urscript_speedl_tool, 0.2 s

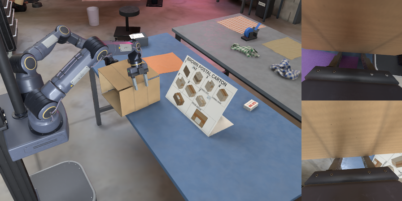R -46 909 1312, 21 93 -31, 83 0 56, 60. L -205 1066 1547, 37 74 -55, -83 0 -56, 60. Base. Camera 1083, 0 61 79, 100 -1 0

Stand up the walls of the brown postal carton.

speedl(in_tool([0.000, 0.000, 0.000, 0.00, 0.00, 0.00]), a=5) # right
rq_move(116) # right
speedl(in_tool([-0.005, 0.000, -0.017, 0.00, 0.00, 0.00]), a=5) # left
rq_move(116) # left
set_base([0.000, 0.000, 0.00])
